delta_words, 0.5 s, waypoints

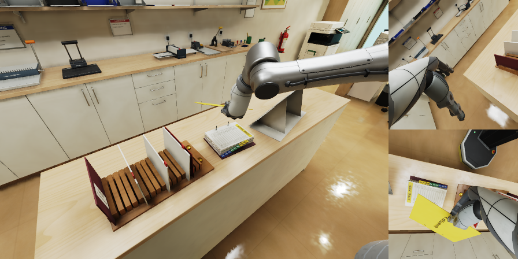R 130 314 543, -22 49 84, -10 85 -52, 0, tips 18 45 133, 18 56 135, 7 49 68, -11 47 61. L -574 209 158, 0 100 0, 25 0 -97, 104, tips 9 10 133, 25 -112 135, 6 -113 135, -11 -113 131. Base. Head -14 38. Camera 587, 0 62 79, 100 0 0

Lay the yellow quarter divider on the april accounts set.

R right 89 down 117 away 26 tipaway 20 ccw 17 tipright 5t505538478i509460474m500500500r500500500 L right 1 tipaway 0 B500500500
